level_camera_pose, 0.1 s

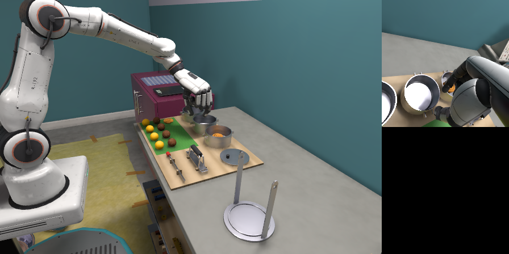R 32 396 928, 3 100 -1, 93 -3 -37, 22, tips 21 36 177, 24 96 178, 7 62 106, -14 57 94, -30 55 85. Base. Camera 508, 0 45 89, 100 0 0
R508599482503600499593497463022t500500500i500500500m500500500r500500500l500500500 B500500500

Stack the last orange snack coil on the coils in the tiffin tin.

R498600490502600499593498463022
